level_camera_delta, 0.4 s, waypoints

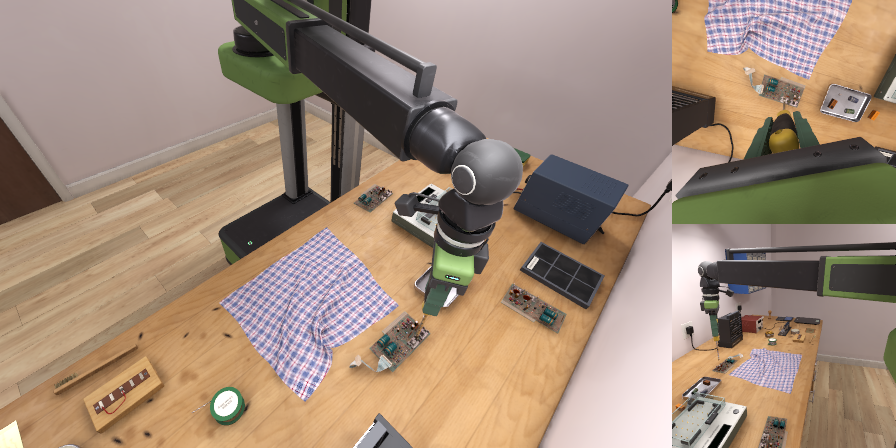R 175 468 303, 0 100 0, 29 0 96, 33. Camera 646, 2 70 71, 100 -3 0

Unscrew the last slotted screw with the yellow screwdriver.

R501501500500610500490
